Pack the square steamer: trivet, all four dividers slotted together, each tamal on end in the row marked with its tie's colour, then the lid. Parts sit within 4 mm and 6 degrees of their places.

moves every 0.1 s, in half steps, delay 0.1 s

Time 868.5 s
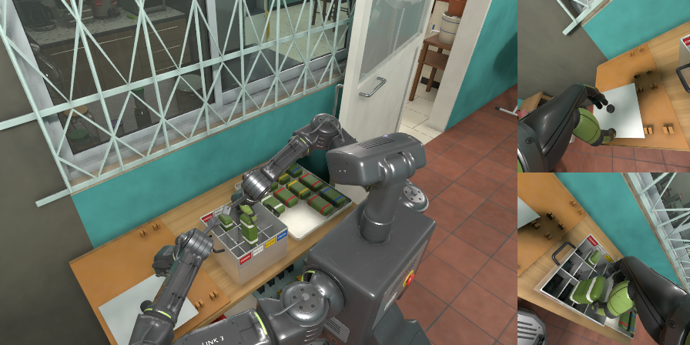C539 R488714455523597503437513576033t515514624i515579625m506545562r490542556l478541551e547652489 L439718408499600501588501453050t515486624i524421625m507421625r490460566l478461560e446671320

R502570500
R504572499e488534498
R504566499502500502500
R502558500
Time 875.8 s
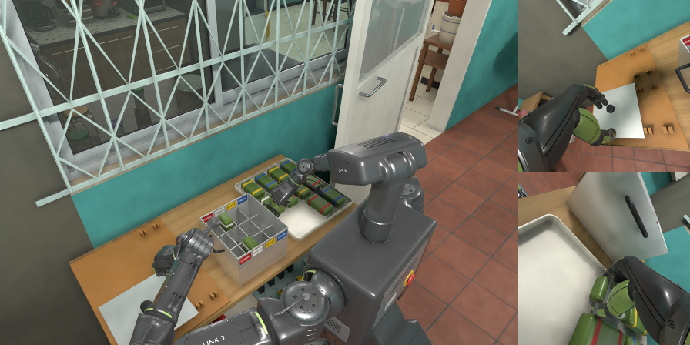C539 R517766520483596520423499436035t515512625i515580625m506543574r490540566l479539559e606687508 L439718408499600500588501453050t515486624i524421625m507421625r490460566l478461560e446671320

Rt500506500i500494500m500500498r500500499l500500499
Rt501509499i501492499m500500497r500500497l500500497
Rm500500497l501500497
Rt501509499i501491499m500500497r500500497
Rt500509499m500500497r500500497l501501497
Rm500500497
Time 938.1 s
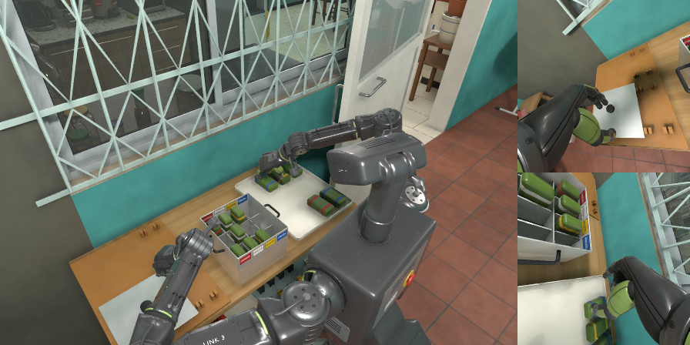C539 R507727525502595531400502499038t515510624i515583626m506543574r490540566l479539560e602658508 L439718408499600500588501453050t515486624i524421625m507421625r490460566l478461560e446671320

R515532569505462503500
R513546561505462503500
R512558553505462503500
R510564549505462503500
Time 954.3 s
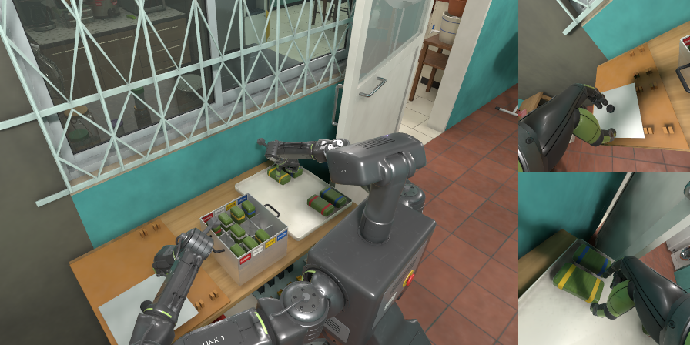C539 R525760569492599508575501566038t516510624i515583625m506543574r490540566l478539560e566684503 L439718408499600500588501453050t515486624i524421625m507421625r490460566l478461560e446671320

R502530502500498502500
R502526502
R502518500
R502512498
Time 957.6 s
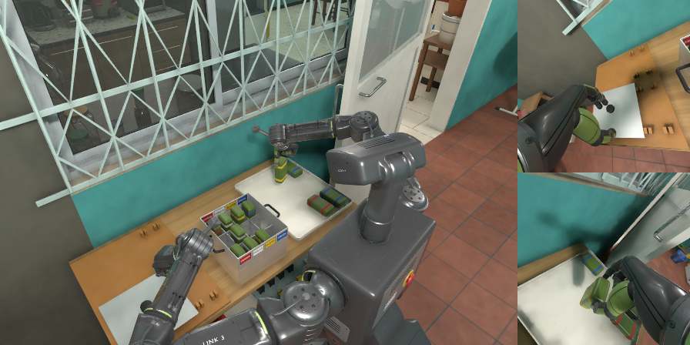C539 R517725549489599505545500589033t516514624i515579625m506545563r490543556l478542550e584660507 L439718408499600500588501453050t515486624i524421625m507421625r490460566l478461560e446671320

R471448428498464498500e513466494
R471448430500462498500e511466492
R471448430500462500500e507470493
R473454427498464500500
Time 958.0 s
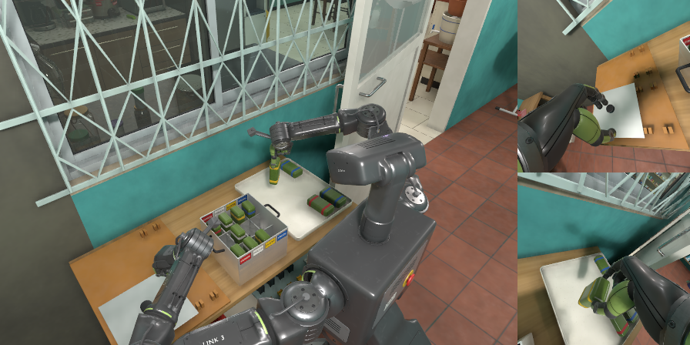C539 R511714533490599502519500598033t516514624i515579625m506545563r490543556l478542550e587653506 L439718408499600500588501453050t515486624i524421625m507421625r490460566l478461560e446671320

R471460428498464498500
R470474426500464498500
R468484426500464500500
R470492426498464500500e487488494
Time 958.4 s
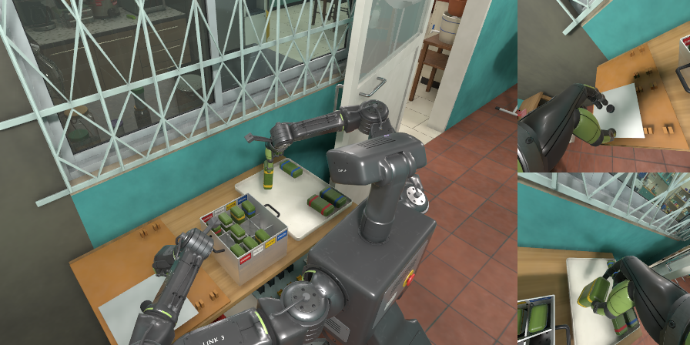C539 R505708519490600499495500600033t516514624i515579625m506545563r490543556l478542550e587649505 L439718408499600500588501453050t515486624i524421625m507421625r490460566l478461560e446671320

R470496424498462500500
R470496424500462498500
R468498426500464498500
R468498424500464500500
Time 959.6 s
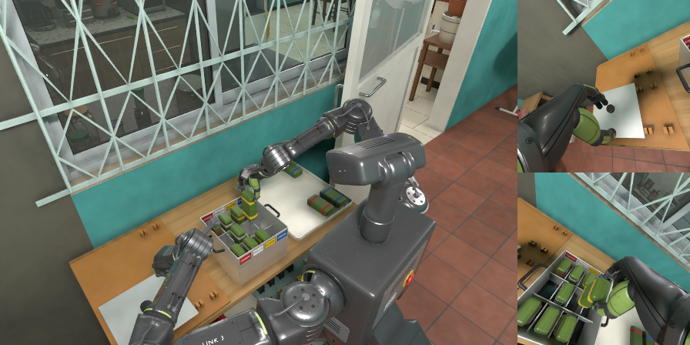C539 R488707477494600493437501578033t514514624i515579625m506545563r490543556l478542550e572645501 L439718408499600501588501453050t515486624i524421625m507421625r490460566l478461560e446671320

hold
hold
hold
Rt501509499
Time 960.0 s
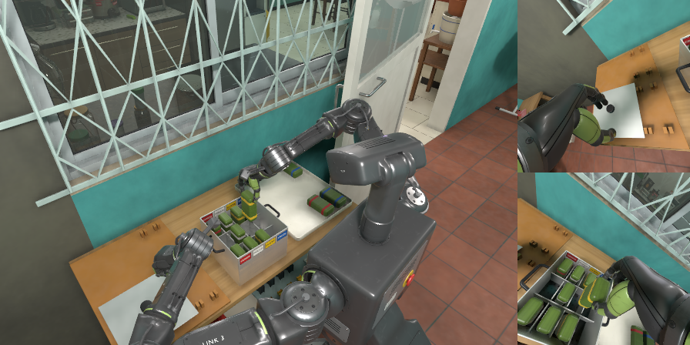C539 R488707476494600493437501578033t514514624i515579625m506545563r490543556l478542550e572645500 L439718408499600501588501453050t515486624i524421625m507421625r490460566l478461560e446671320

R504498501
hold
hold
hold
R502504500
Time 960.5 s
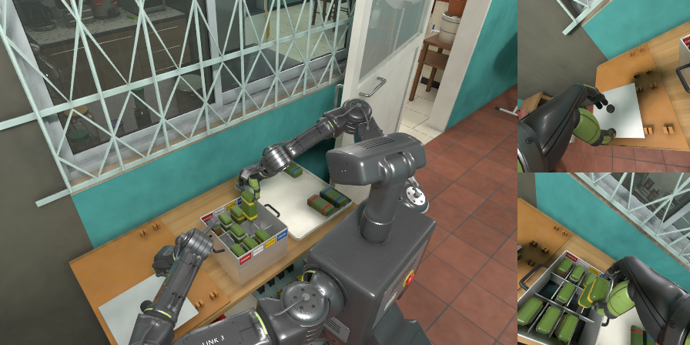C539 R488707476494600493437501578033t515514624i515579625m506545563r490543556l478542550e572645500 L439718408499600501588501453050t515486624i524421625m507421625r490460566l478461560e446671320

R502514500
R504528497
R502542498
R502556500e486526504
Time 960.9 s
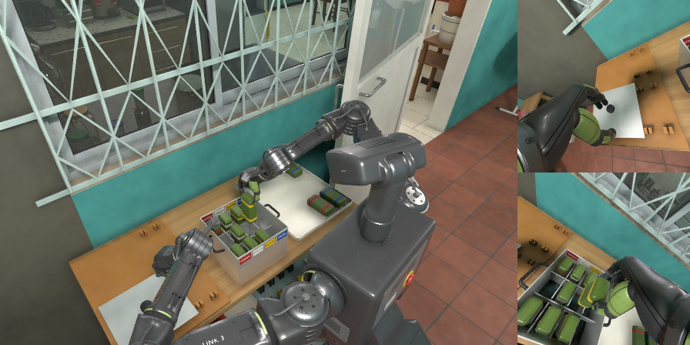C539 R488711476494600493437501578033t515514624i515579625m506545563r490543556l478542550e571647501 L439718408499600501588501453050t515486624i524421625m507421625r490460566l478461560e446671320

R502564500500502500500e482530503
R502568500e484532504
R502570500e484538504
R502564500e486536504
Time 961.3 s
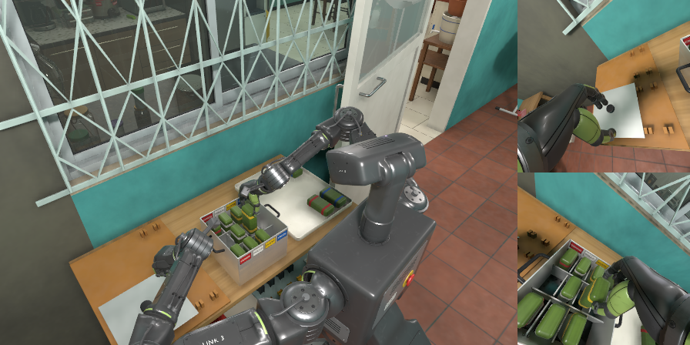C539 R488725476494600493438502578033t515514624i515579625m506545563r490543556l478542550e568654502 L439718408499600501588501453050t515486624i524421625m507421625r490460566l478461560e446671320

R502556500e486534502
R502540500e490528502
R504528499e494518501
R504514499
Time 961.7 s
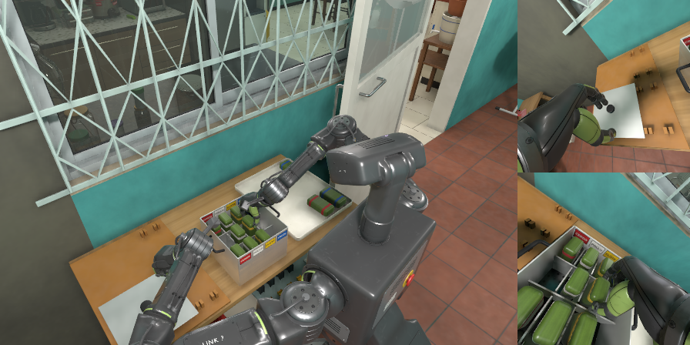C539 R488738476494600493438502578033t515514624i515579625m506545563r490543556l478542550e565661502 L439718408499600501588501453050t515486624i524421625m507421625r490460566l478461560e446671320

R502508500t501507500i500494500
Rt500502500i500498500
Rt500499500i500501500
Rt500497500i500503500
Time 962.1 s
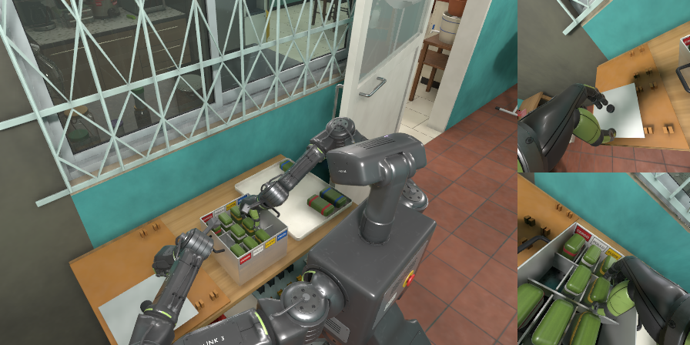C539 R488740475494600493438502578034t515514624i514579625m506545563r490543556l478542550e564662502 L439718408499600501588501453050t515486624i524421625m507421625r490460566l478461560e446671320

Rt500497500i500503500
hold
hold
R504498499m500499505r500498504l500498504
Rm500498507r500499504l500499503
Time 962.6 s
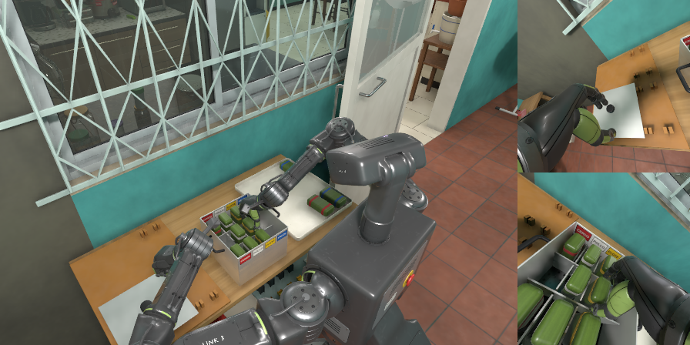C539 R488740476494600493438502578039t515510624i514583625m506545563r490543556l478542550e564663502 L439718408499600500588501453050t515486624i524421625m507421625r490460566l478461560e446671320

Rm500498507r500498507l501498506
Rm500500506l501500503
Rr500499504l500500503
R502492500m500500502l500500502
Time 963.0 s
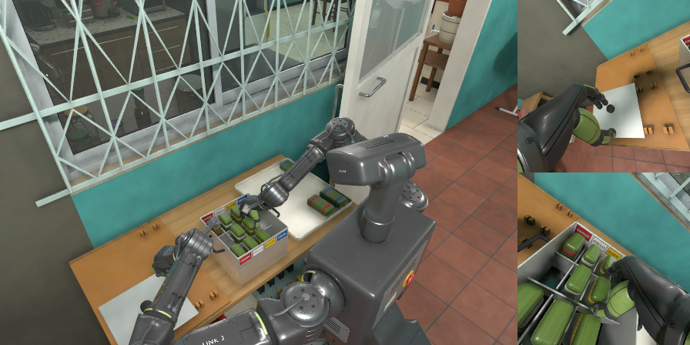C539 R488740475494600493438502578038t515510624i514583625m506543571r490541563l478540556e564663502 L439718408499600501588501453050t515486624i524421625m507421625r490460566l478461560e446671320

R502482502
R505466503r500500501
R507454507500502502500m500500501r500500501l501500501
R516450524500510502500r500500501
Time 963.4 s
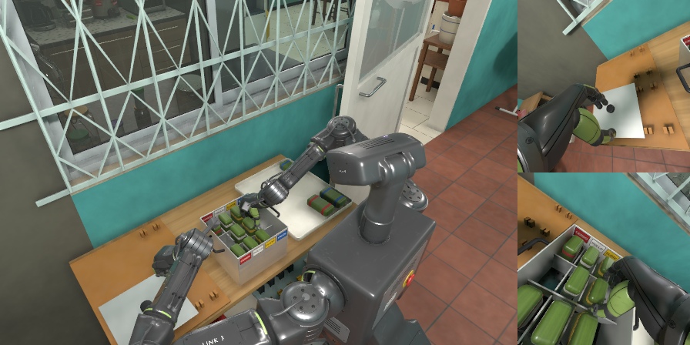C539 R488737476494600493438502578038t515510624i514583625m506543573r490540564l478540558e565661502 L439718408499600501588501453050t515486624i524421625m507421625r490460566l478461560e446671320

R525454545500518500500m500500501r500500501e535472507
R537466567498526502500l500499501e548478511
R545478584498532502500
R551488595500536502500
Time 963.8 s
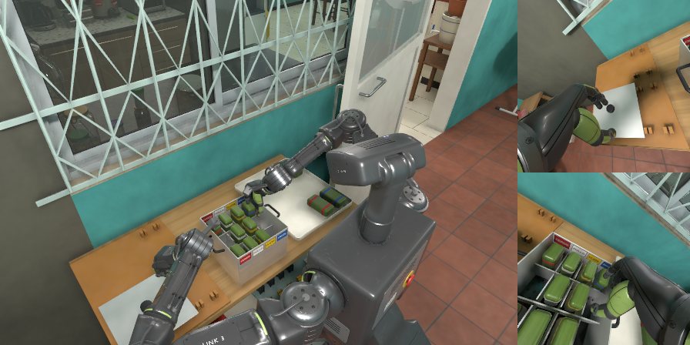C539 R493728485492599494448501585038t515510624i514583625m506543574r490540566l479539559e573656504 L439718408499600501588501453050t515486624i524421625m507421625r490460566l478461560e446671320

R553496597500536502500
R553498597500536502500e550506509
R553498597502538502500e543502506
R553498595503538504500e539506504
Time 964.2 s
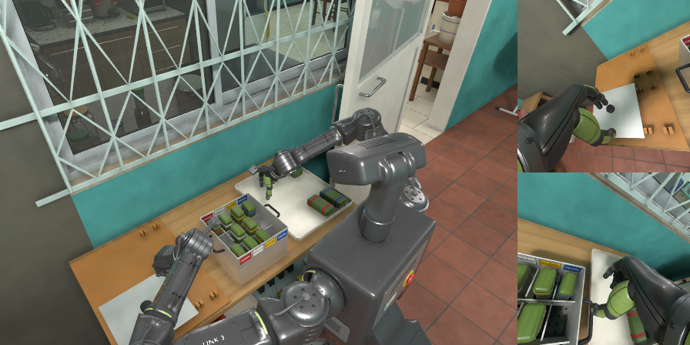C539 R503727506489599496473501596038t515510624i514583625m506543574r490540566l479539560e586657507 L439718408499600500588501453050t515486624i524421625m507421625r490460566l478461560e446671320

R553500595501536504500e539510504
R553500597500536502500e533508503
R553498597502538502500e525508502
R551498595502538502500e518508501
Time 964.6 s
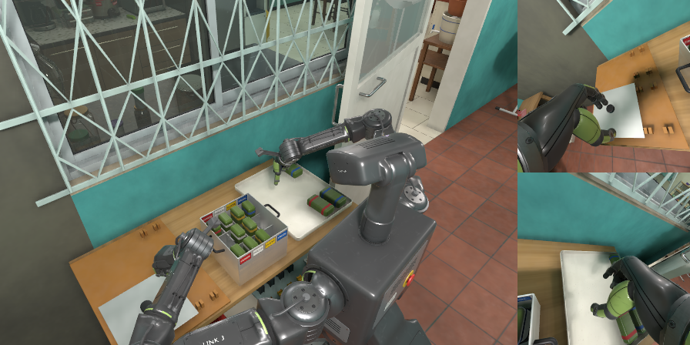C539 R514727528487599500500500600038t515510624i514583625m506543574r490540566l479539560e595658508 L439718408499600501588501453050t515486624i524421625m507421625r490460566l478461560e446671320

R551500593501536504500e514512502
R548508588501536504500e504510501
R545518582502536502500
R539536573502534502500
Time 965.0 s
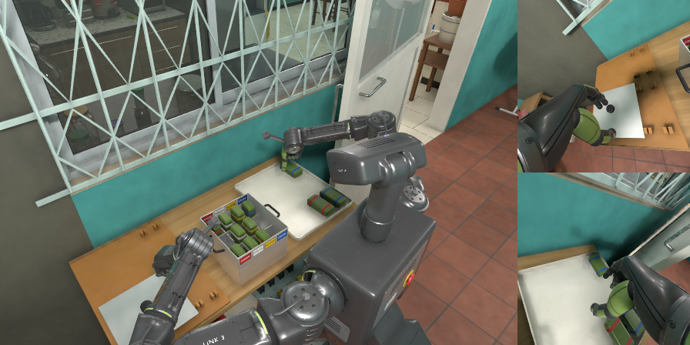C539 R524728549485599504528500596038t515510624i514583625m506543574r490540566l479539560e598660508 L439718408499600500588501453050t515486624i524421625m507421625r490460566l478461560e446671320

R534548564502532502500
R531558556502530502500
R529562554503530504500
R529564554501532504500
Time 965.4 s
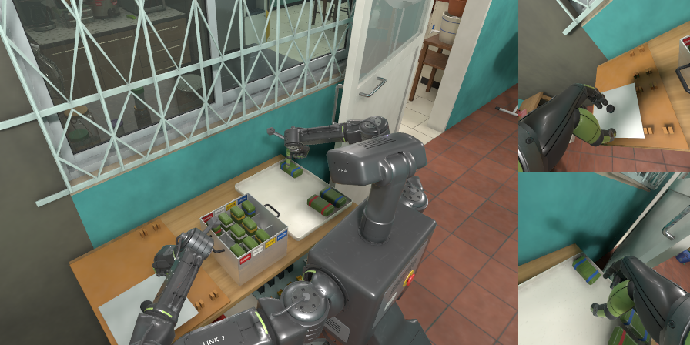C539 R532738564486599508551500586038t515510624i514583625m506543574r490540566l479539560e593667509 L439718408499600500588501453050t515486624i524421625m507421625r490460566l478461560e446671320

R528562552500530502500
R526558549502528502500e448544494
R522550541502526502500e448542490
R517536530502518502500e458536490
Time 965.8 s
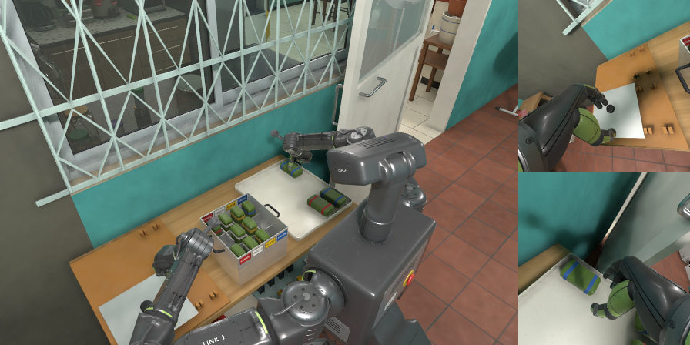C539 R537751575486598511567501574038t515510624i514583625m506543574r490540566l479539560e584677508 L439718408499600500588501453050t515486624i524421625m507421625r490460566l478461560e446671320

R513522520500512502500
R507508509
hold
hold
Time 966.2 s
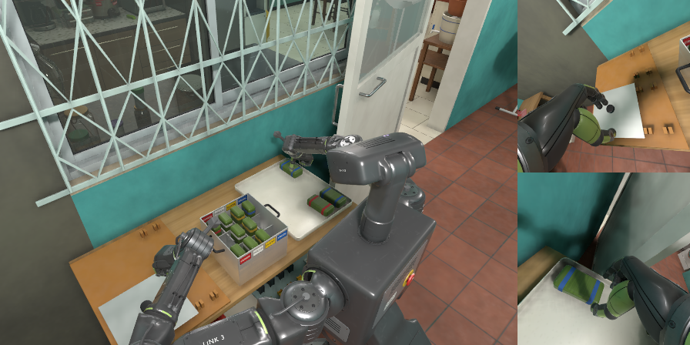C539 R540759581487598513576502565038t515510624i514583625m506543574r490540566l479539560e577683507 L439718408499600500588501453050t515486624i524421625m507421625r490460566l478461560e446671320

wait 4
R500496498
hold
hold
hold
R502504500
R502512500
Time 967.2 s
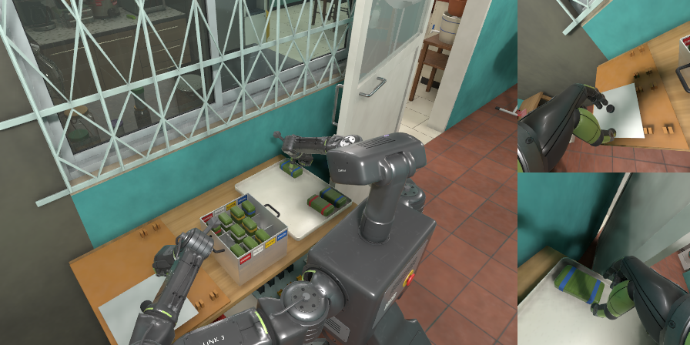C539 R540759581487598513576502565038t515510624i514583625m506543574r490540566l479539560e577682507 L439718408499600500588501453050t515486624i524421625m507421625r490460566l478461560e446671320

R502520500
R504526499502498500500
R504528497
R502524498
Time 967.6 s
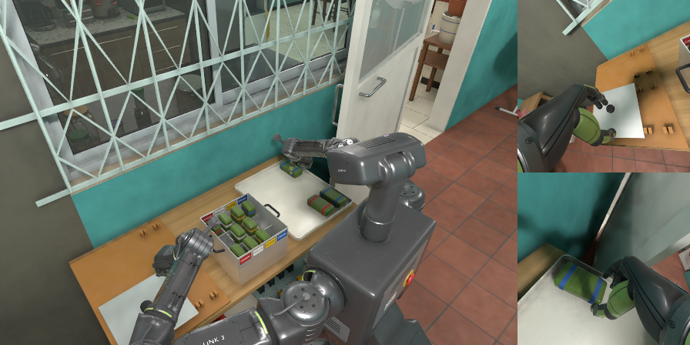C539 R540763581487598513575501566038t515510624i514583625m506543574r490540566l479539560e576686506 L439718408499600500588501453050t515486624i524421625m507421625r490460566l478461560e446671320

R502518498
R502510500
hold
hold
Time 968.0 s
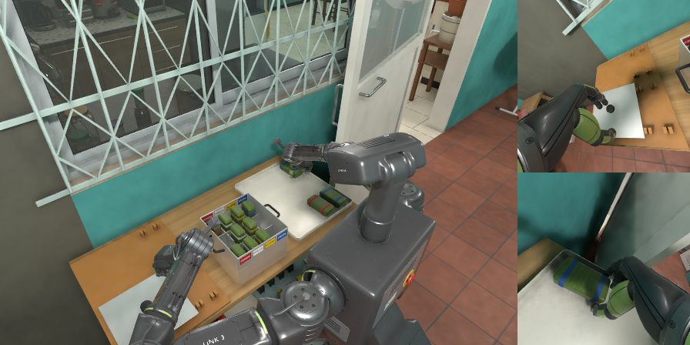C539 R540768581487598514575501566038t515510624i514583625m506543574r490540566l479539560e574689505 L439718408499600500588501453050t515486624i524421625m507421625r490460566l478461560e446671320

R502498498
Rt500505500i500495500
hold
Rt500505500i500499500
Rt500502500i501498500
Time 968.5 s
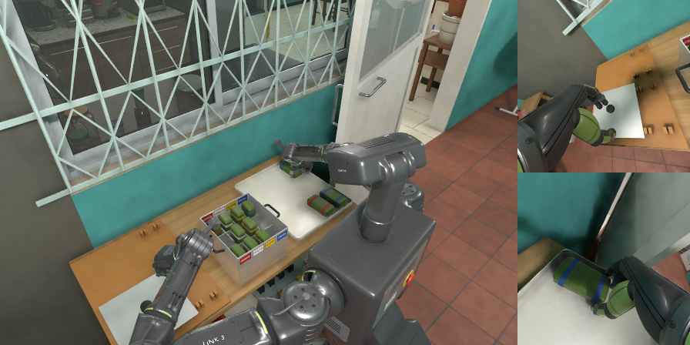C539 R540768581487598514575501566035t515513624i514581625m506543574r490540566l479539560e574689505 L439718408499600500588501453050t515486624i524421625m507421625r490460566l478461560e446671320

Rt500506500i501493500m500500498r500500498l500501498
Rt501508499i501490499m500500497r500500497l501500497
Rm500500497l501501497
Rt501509499i501490499m500500497r500500497l501501497
Ri501491499m500500497r500500497
Rm500500497l500500498
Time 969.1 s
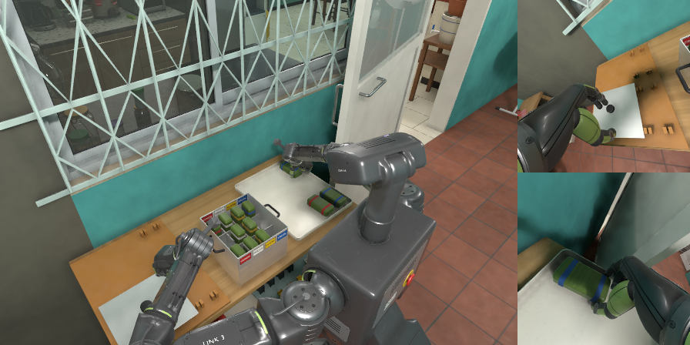C539 R540768581487598514575501566033t515514624i515579625m506543570r490540562l479540556e574689505 L439718408499600500588501453050t515486624i524421625m507421625r490460566l478461560e446671320

Rm500500497r500500497l500500498
R500492498
R500486498m500500497r500501497l500501498
R502472500
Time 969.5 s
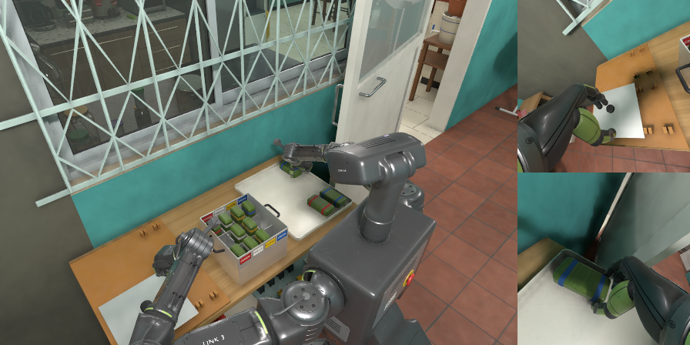C539 R540767581487598514575501566033t515514624i515579625m506544566r490540559l479540553e574689505 L439718408499600500588501453050t515486624i524421625m507421625r490460566l478461560e446671320

R502454500
R504432497m500501498r499501499l500501499
R501416496e524446512
R501408492498498500500e526442510
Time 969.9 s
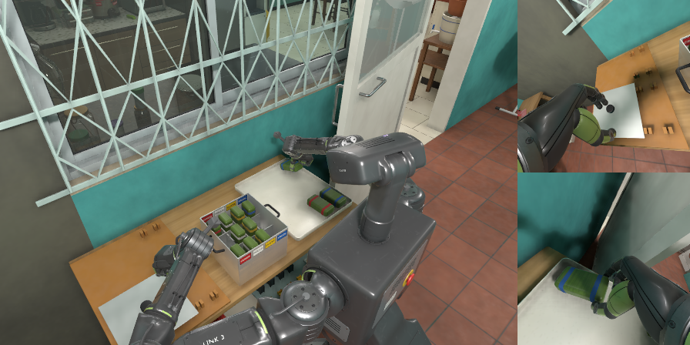C539 R540756581487598514575501566033t515514624i515579625m506544564r490541557l478541552e578683507 L439718408499600500588501453050t515486624i524421625m507421625r490460566l478461560e446671320

R497410482498494500500m500501499r500501499e533446507
R493418467498486500500e545446505
R486428450498478500500
R483438432498470498500
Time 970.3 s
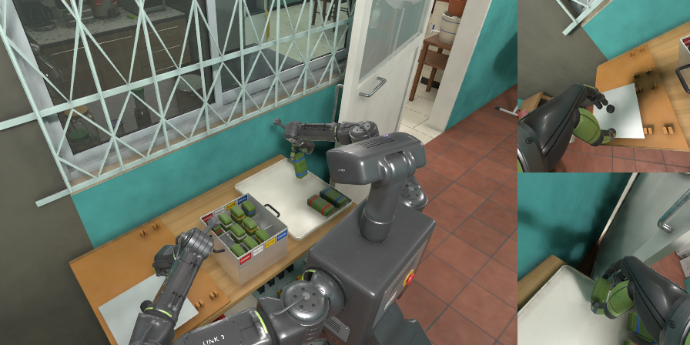C539 R539739576486598512570502572033t515514624i515579625m506545562r490542556l478542551e587670509 L439718408499600500588501453050t515486624i524421625m507421625r490460566l478461560e446671320

R478440420498466500500
R477444417496464501500
R475446415496462499500
R475446415496462499500e533470493
